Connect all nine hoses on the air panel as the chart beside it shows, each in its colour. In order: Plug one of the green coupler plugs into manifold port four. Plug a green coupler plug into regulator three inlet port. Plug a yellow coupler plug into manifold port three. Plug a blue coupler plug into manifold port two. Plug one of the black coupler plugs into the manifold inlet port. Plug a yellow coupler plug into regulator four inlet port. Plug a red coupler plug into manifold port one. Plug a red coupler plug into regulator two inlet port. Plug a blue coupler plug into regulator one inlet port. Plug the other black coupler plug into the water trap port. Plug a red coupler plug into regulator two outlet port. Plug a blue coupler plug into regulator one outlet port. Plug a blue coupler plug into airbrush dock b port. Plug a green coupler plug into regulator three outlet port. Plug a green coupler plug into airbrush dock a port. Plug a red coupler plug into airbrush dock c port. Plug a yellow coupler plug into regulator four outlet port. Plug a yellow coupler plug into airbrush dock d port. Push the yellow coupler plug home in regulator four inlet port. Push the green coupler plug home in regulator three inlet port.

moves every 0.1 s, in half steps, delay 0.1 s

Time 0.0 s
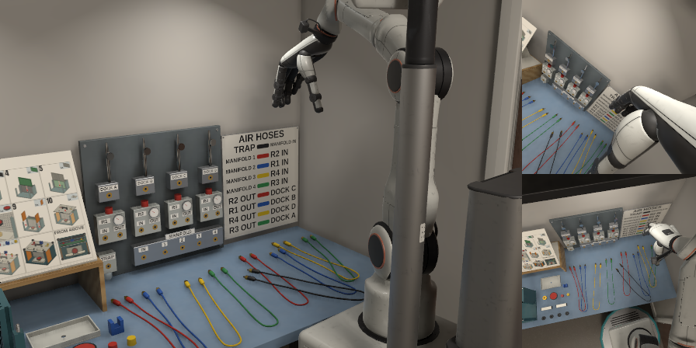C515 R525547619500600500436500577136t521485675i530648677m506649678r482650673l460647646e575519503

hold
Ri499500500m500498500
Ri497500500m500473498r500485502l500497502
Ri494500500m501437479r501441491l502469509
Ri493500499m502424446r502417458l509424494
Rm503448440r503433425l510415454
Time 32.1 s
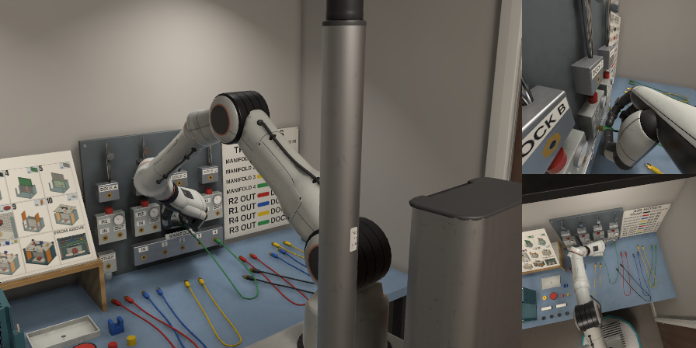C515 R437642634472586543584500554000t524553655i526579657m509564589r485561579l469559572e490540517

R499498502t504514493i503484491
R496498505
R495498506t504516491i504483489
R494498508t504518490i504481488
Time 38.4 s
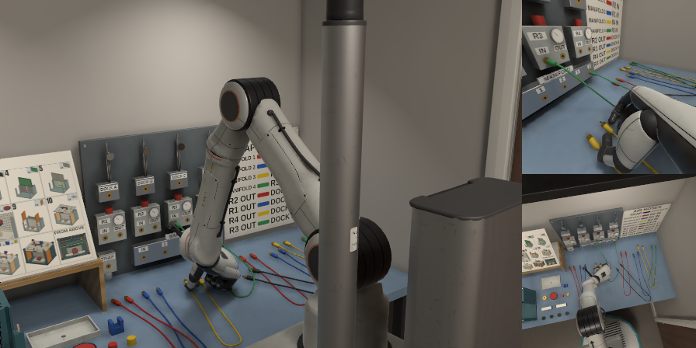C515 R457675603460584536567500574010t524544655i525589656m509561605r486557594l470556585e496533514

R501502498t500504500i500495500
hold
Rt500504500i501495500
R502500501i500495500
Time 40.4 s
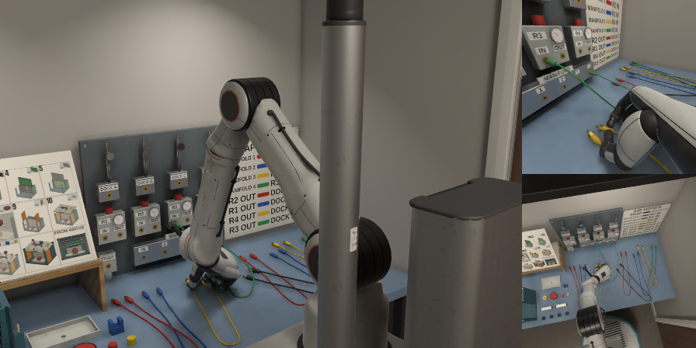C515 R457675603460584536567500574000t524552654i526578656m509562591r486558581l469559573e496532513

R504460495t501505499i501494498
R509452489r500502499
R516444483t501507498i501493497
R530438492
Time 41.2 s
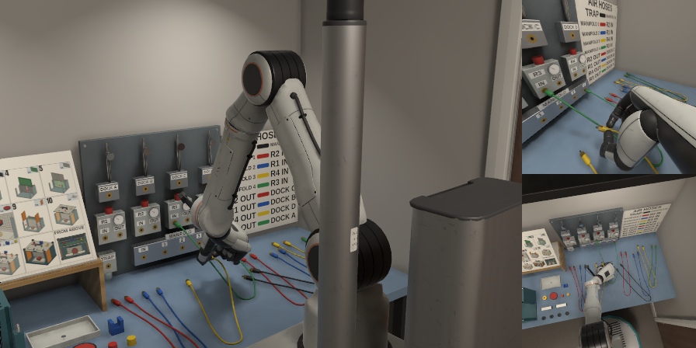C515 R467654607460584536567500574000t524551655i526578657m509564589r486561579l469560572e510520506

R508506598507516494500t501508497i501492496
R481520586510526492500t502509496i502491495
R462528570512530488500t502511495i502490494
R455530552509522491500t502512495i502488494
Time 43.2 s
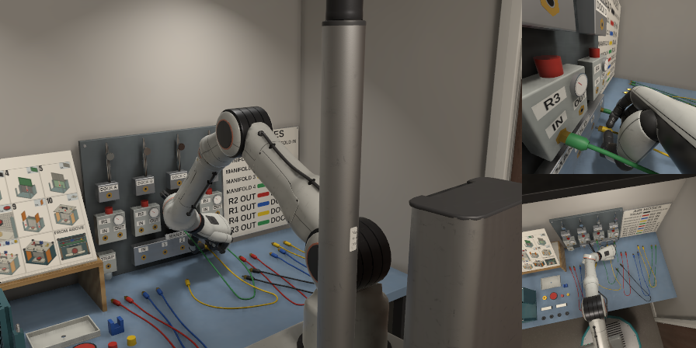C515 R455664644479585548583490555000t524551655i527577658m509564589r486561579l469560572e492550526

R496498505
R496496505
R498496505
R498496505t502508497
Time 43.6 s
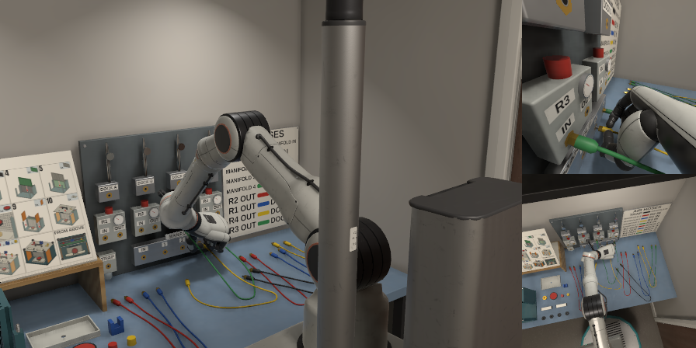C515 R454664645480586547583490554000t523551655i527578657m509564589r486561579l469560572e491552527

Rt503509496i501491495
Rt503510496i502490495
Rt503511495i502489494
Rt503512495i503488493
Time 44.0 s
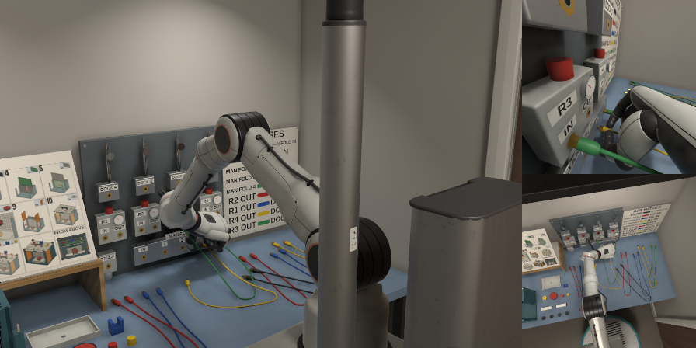C515 R454664646480586547584490554000t523552655i527578658m509564589r486561579l469560572e491552527

Rt503515493i503484491
R497498501t503519490i503480488
Rt503520490i499479487
hold
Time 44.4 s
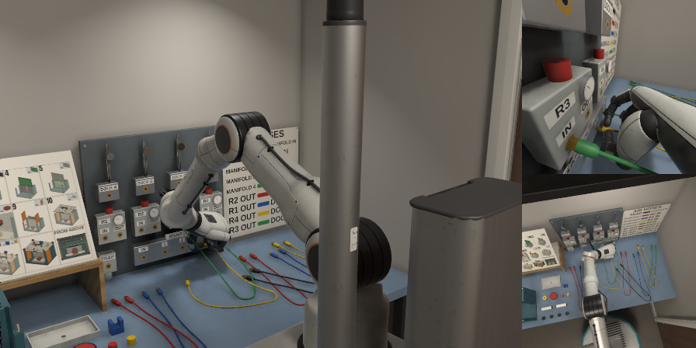C515 R454664646480586547584490554000t521553655i531578659m509564589r486561579l469560572e491552527

Rt507519490i502478485
R498498499t506518491i504481487
R497498501t506514493i503484490m500500499r499501499
R497496503
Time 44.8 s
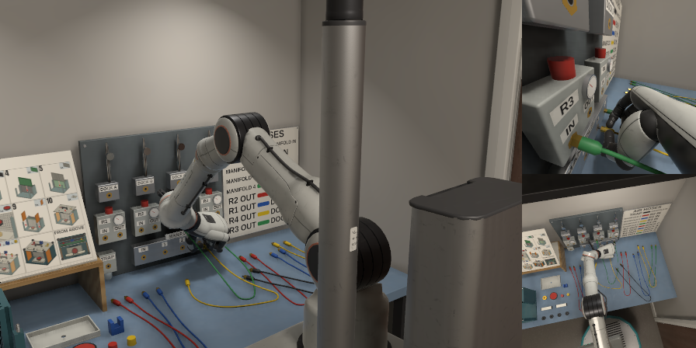C515 R454664646480586547584490554000t522553655i526579659m509564589r486561579l469560572e491553527

R496496505t506516492i504482489
R495496506t505518491i504480487m500500501
R492496507t505520489i505479486
R491496509
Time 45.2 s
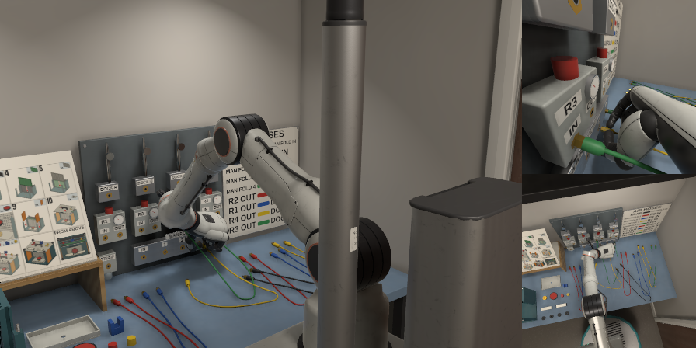C515 R453664647480586547584490554000t523552655i526578658m509564589r485562579l469560572e490554528

R490494508
R492494507
hold
hold
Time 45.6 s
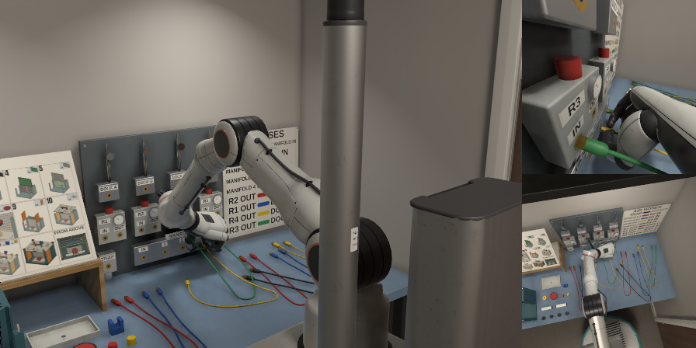C515 R453664647480586547584490554000t523553655i526578658m509564589r485562579l469560572e490555528

R493492506
R492492507
R492492507
R494492504
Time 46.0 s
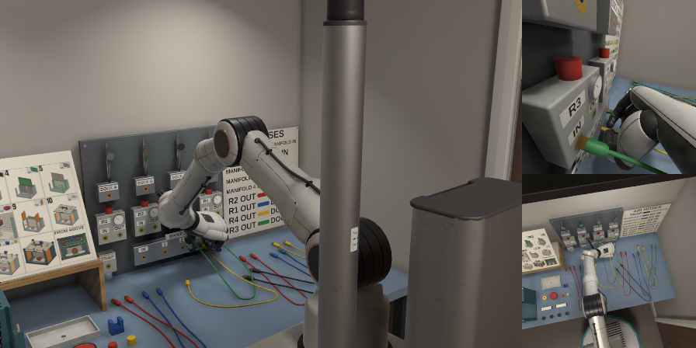C515 R452664648480586547584490554000t523553655i526578658m509564589r485562579l469560572e490555528

hold
hold
R496492505
R493492506
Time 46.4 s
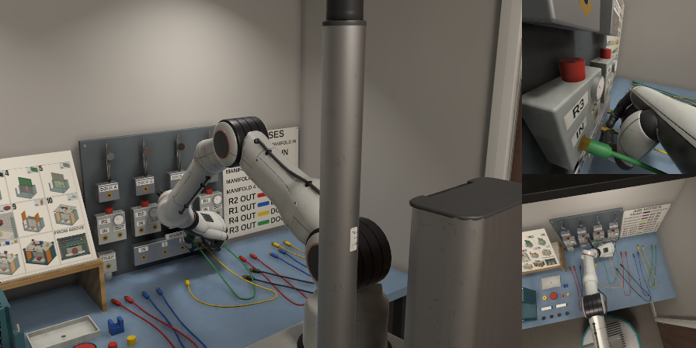C515 R452664648480586547584490554000t523553655i526578658m509564589r485562579l469560572e490555528

hold
R492494507
R491494509
hold
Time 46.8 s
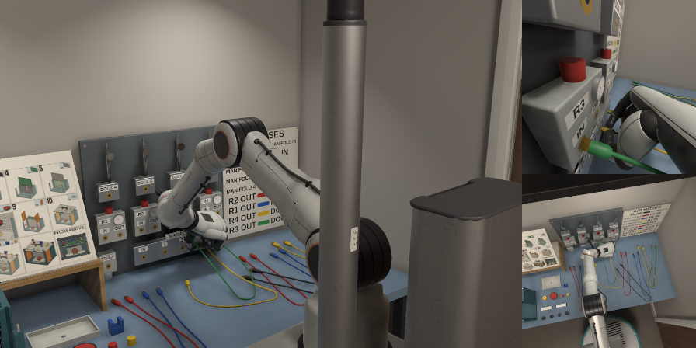C515 R452664648480586547583490554000t522553655i526579658m509564589r485562579l469560572e490555528

hold
R492492507502500501500
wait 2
R493494506
R494494504
R497494501
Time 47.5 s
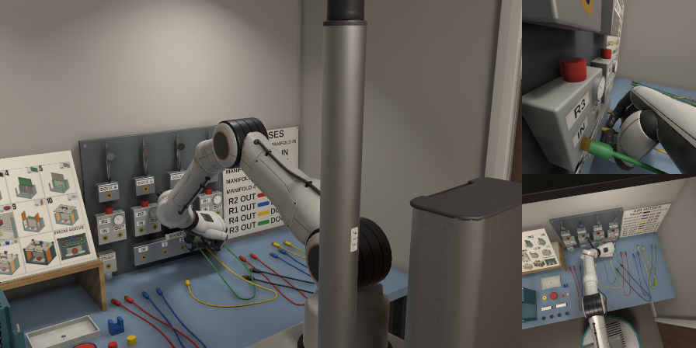C515 R452664648480586547584489554000t522553655i526579658m509564589r485562579l469560572e490555528

R498494499
R499494497
R501494494
hold
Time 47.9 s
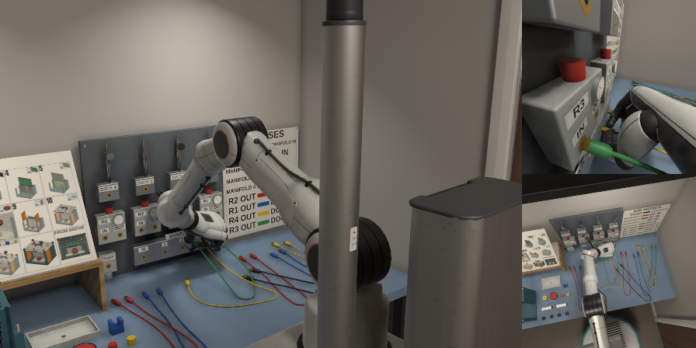C515 R452664648480586547584489554000t523553655i526578658m509564589r485562579l469560572e490555528

hold
R501496498t504520489
hold
hold
hold
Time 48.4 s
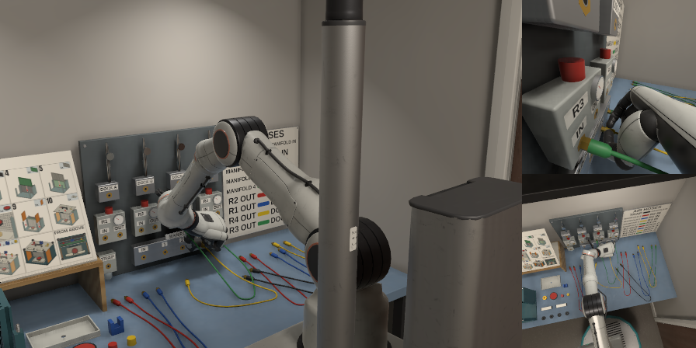C515 R452664648480586547584489554000t523552655i526578658m509564589r485562579l469560572e490555528

R501498498
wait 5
Rr500500499
Rr501500499
Rt503520489r501500500l500499500
Rt502511494i503488493l499500500
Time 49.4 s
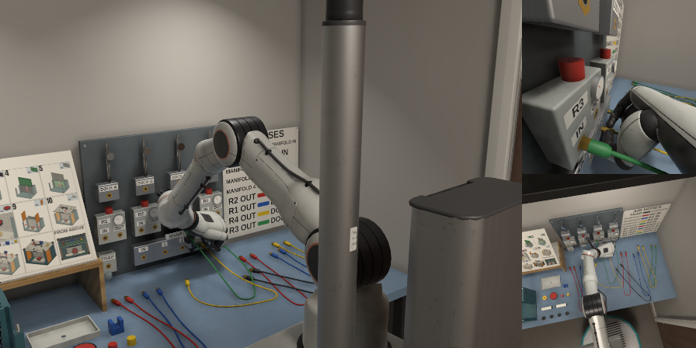C515 R452664648480586547584489554000t523552655i526578658m509564589r486562579l468560572e490555528

Rt500501500i500499500
Rt500499500i500501500
Rt500498500i499502500
Rt500497500i499502500
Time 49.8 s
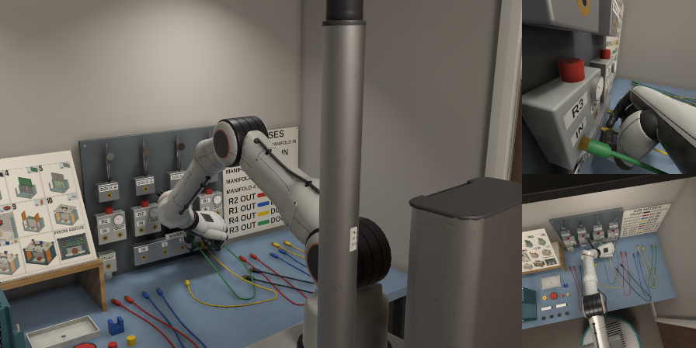C515 R452664648480586548584489554000t523551655i526580659m509564589r486562579l467560572e490555528

Rt500497500i499503500r499500500l501500500
Rt500493500i499509499m500499505r499499502l502498503
Rt501491500i499512498m500498510r500497509l503496505
Rt501495499i499507498m500497511r500498506l501498505
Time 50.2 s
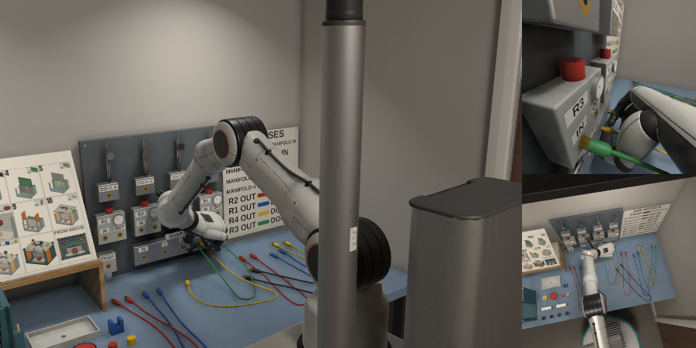C515 R452664648480586548584489554010t523544655i525589657m509562595r486560582l469557575e490555528

Ri500502499m499500508r500496506l501498507
Rm499500506r500497505
Ri500499500r500498505l501499506
R504494495m500500503l501500503
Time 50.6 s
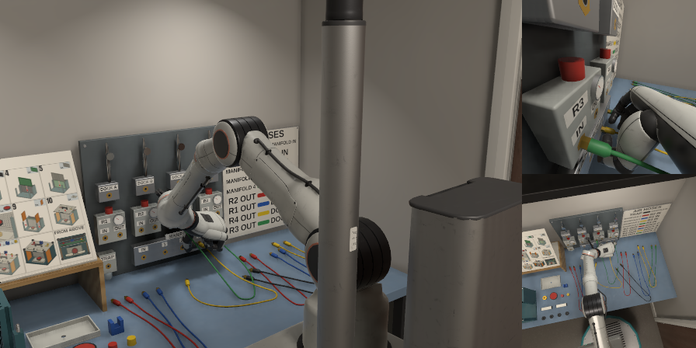C515 R452664648480586548584489554013t524543654i525591657m509561603r486556590l470555581e490555528

R511488485r500501502l500500502
R519480473r500501502l500500501
R524470467r500501502
R527458464
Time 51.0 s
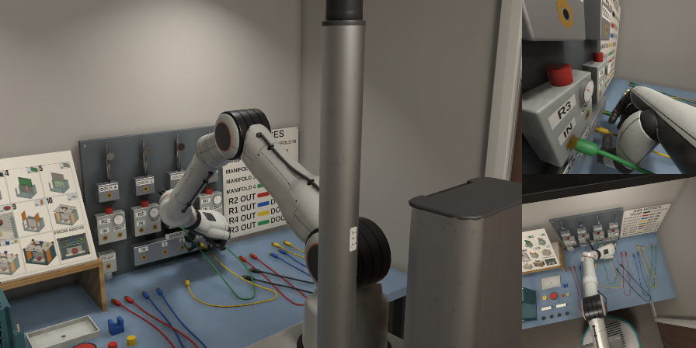C515 R455660643480585548583489554012t524543654i524591657m509561605r486557593l470555584e492548525

R531442461
R530428452
R527416440498498499500
R509428425497492501500
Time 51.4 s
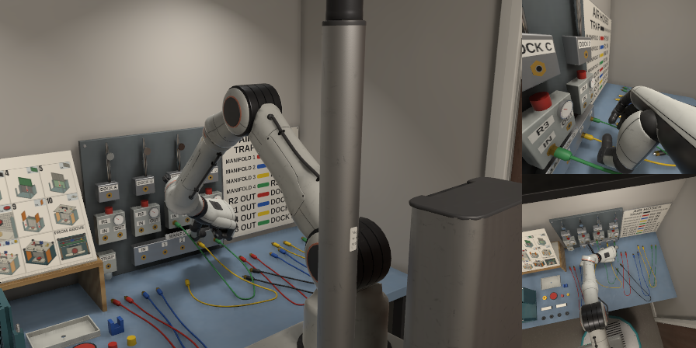C515 R461648634479585548583489554012t524543654i524591657m509561605r486557594l470555585e497537518

R480462412498478505500
R458496404499466508500
R448516406498458510500
R440530405495456511500
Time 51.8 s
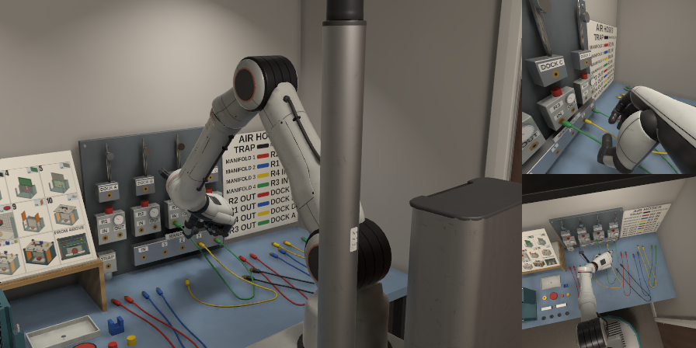C515 R452642612464584541569494572012t524543654i524591657m509561605r486557594l470555585e504521503

R438536409495460511500
R434540413496470509500
R431548419495484506500
R436554432
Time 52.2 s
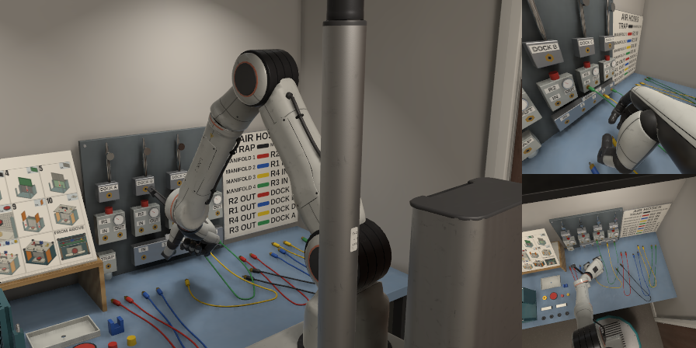C515 R437651594452582530552499585012t524543654i524591657m509561605r486557594l470555585e501520499

R452560454
R470564473
R486558487
R495546496
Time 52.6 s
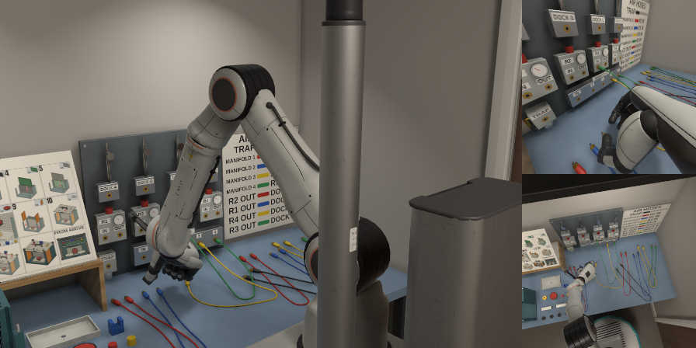C515 R429665587451582530552500586012t524543654i524591657m509561605r486557594l470555585e491528502

R501534498
R503520499
hold
R502498501
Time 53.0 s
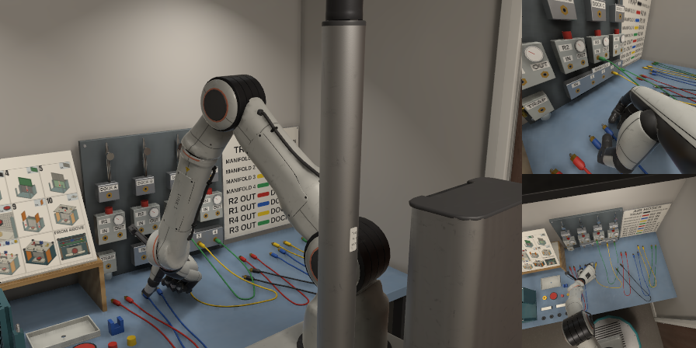C515 R428670587451582529552500586012t524543654i524591657m509561605r486557594l470555585e488531504

hold
hold
R504504506
R508508510500502500500
R507514508
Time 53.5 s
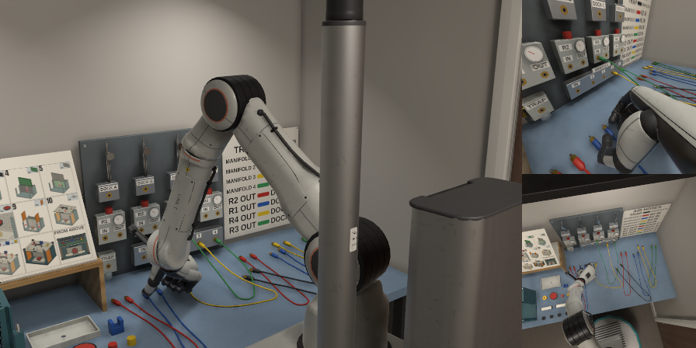C515 R429670587451582529552500586012t524543654i524591657m509561605r486557594l470555585e488532504

R504518502
R503520499
R501518498
R503510499
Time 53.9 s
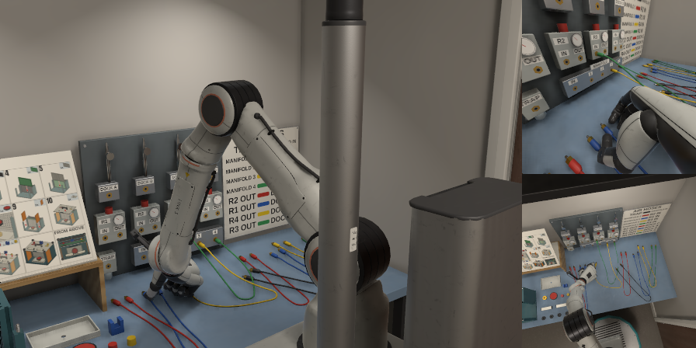C515 R429674589451582530552500585012t524543654i524591657m509561605r486557594l470555585e486534506

R503504499
hold
hold
R501502498t500504501i500496501
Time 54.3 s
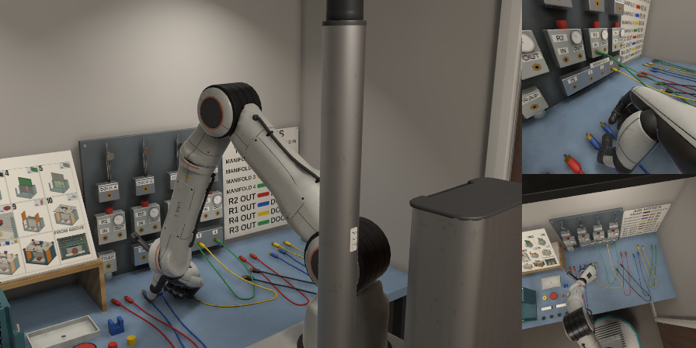C515 R429675589451582530552500585012t524543654i525590656m509561605r486557594l470555585e486535507

hold
Rt500504500i501495500
R503502499t500503500i501495500
Rt499503500i500495500
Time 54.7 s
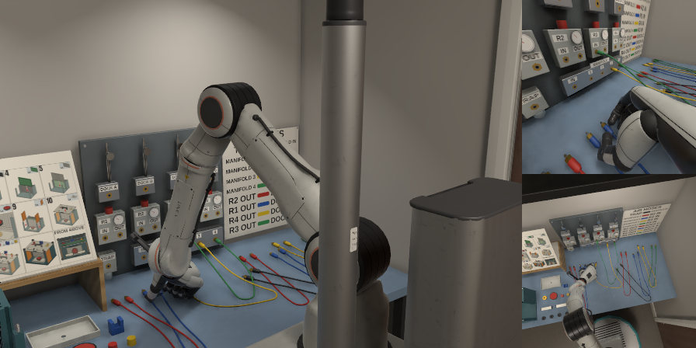C515 R429675588451582530552500585006t525546655i526585657m509561605r486557594l470555585e486535506

R503500499t499503500i500495500
Rt499503500i500495500
Rt500502499i501497499
Rt500507497i501493497m500500496r500500497l501501497
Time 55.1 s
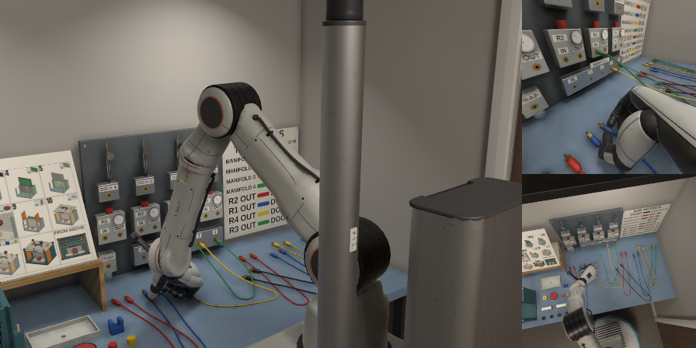C515 R429675589451582530552500585001t525548655i526581657m509561605r486557594l470555585e486535506

Rt501511495i502489494m500499495r500500496l501501496
Rt501511495i502489494m500500495r500500496
Rt501511496i502490495m500500495r500500496l501501496
Rm500500495r500500496
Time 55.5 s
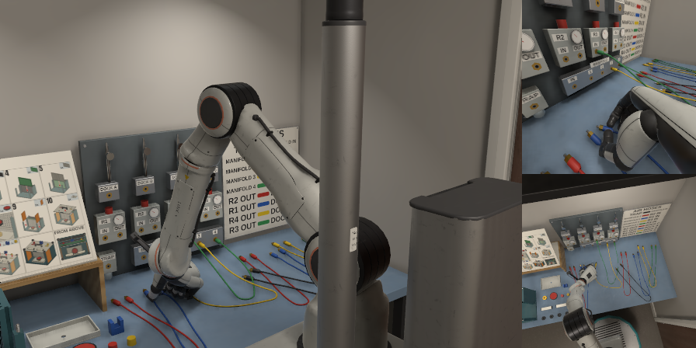C515 R429676588451582530552500585000t525551653i526578656m509561599r486557589l470557580e486535506

R502500501m500500496r500501496l500501497
Ri502489495m500500496r500501496l500500497
Rm500500496r500501496l500501497
hold
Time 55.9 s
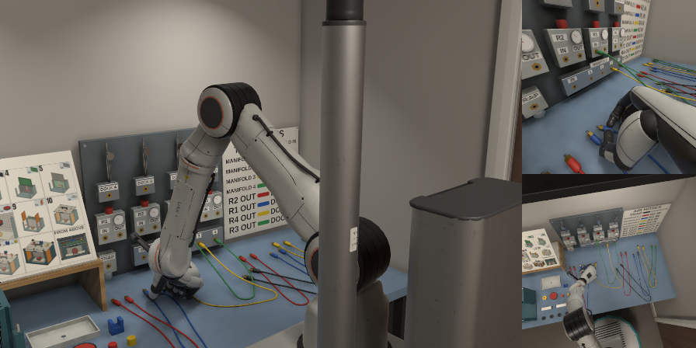C515 R429675589451582530552500585000t525552654i527578656m509561593r486558583l470558576e486535507

Rt501512495m500501497r499501497l500501497
hold
R503494499m500502498r499502498l500501498
R501488498
R500476500t501510496i501490495r500502499
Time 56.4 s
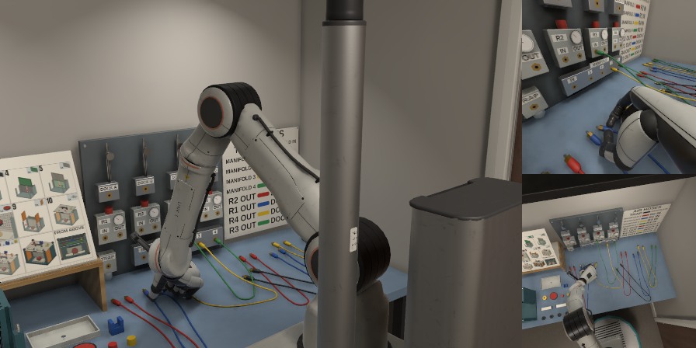C515 R429675589451582530552500585000t524552654i527578657m509563590r486559580l469559573e486535506

R503464499t501506498i501493497m500501499r500502499
R509452500t501505498i501494497
R513442501
R530440502t501506498
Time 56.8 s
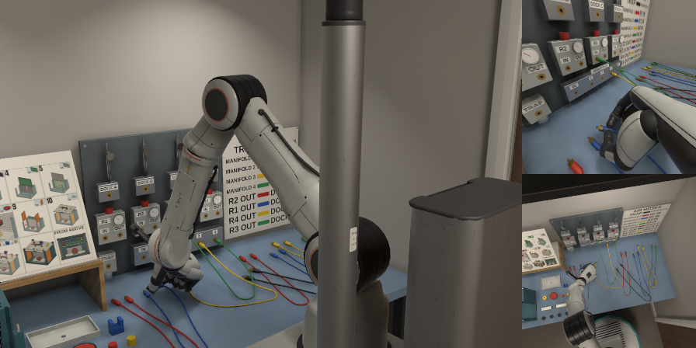C515 R430667589451582530553500585000t524552654i526578657m509564589r486561579l469559572e491528502

R556446503500502500500t501507497i501492496
R578454513503508499500t501509496i501491495
R587460530504520495500t502510496i502490495
R591464552504532491500t502511495i502489494
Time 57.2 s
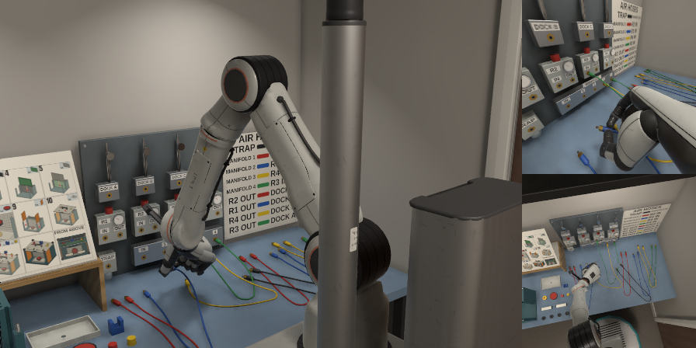C515 R443655591453582533556499583000t524552654i526578657m509564589r486561579l469559572e501520499

R586468567505538489500t502512494i502488493
R560486582505540489500
R519512594504536491500
R482532593501526492500
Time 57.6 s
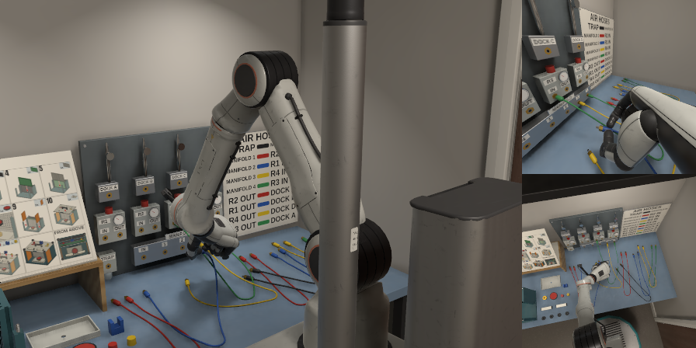C515 R459651607470584546576492564000t524552654i526578657m509564588r486561579l469559572e500525506

R463540578
R455536565
R458530554503502499500
R464524545
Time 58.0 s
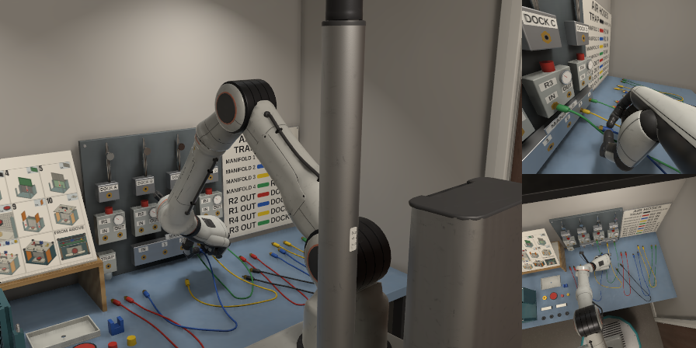C515 R452659624476585548581490558000t524552654i526578657m509564589r486561579l469559572e491539516

R470518537
R478512530
R484506521
R492502514t502511496i502490495
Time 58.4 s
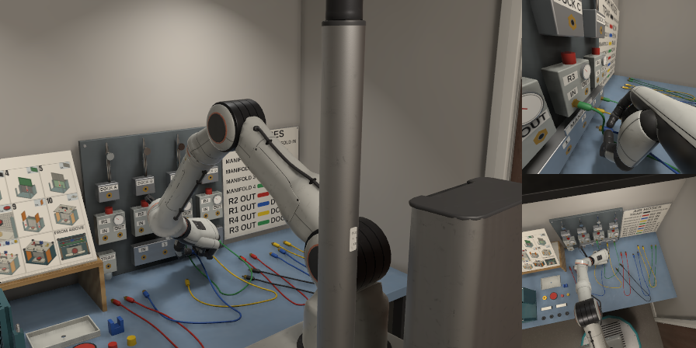C515 R446663631477585548581489557000t524552654i526578657m509564588r486561579l469559572e488545520

Rt501507497i501493496
R500498500t501506498i501494497
hold
hold
